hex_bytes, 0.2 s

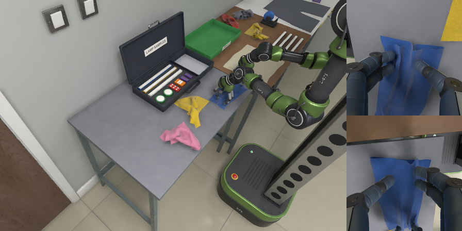R 461 900 1045, 2 100 -2, 78 -3 -62, 30, tips 0 -24 146, 12 23 146, -12 23 147. L 330 932 899, 1 100 -1, -78 2 62, 29, tips 0 24 146, 12 -23 147, -12 -22 146. Base. Camera 1761, 4 77 63, 100 -5 0

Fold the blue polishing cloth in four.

7ED79C751800800800C378008008008008008008008008007FF81F7647F7801800C56800800800800800800800800800800800800
